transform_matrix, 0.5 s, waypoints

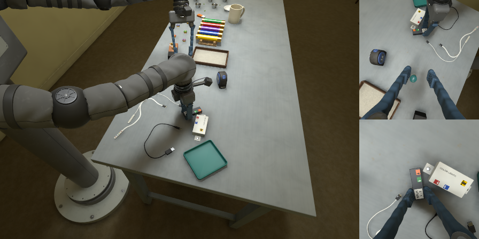R 684 -2 17, 10 3 -99, 33 -94 0, 24. L 684 220 158, 3 -42 -90, -100 -3 -2, 44. Camera 627 -498 648, 3 59 -81, 100 -6 -1
right matrix: 0.939 0.327 0.102 0.684 0.326 -0.945 0.033 -0.002 0.107 0.002 -0.994 0.017; gripper: 0.024
left matrix: 0.021 -0.999 0.030 0.684 -0.905 -0.032 -0.425 0.220 0.425 -0.018 -0.905 0.158; gripper: 0.044

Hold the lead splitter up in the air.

right matrix: 0.874 0.477 0.096 0.679 0.470 -0.878 0.087 -0.008 0.126 -0.030 -0.992 0.060; gripper: 0.000
left matrix: -0.374 -0.922 -0.099 0.662 -0.843 0.383 -0.378 0.184 0.386 -0.058 -0.920 0.141; gripper: 0.026
